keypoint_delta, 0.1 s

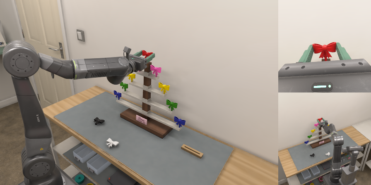R 46 326 1010, 62 -17 76, 77 0 -63, 64. Base. Camera 773, 1 48 88, 100 -2 0

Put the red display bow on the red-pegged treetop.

R500500500489501510512501491 B500500500
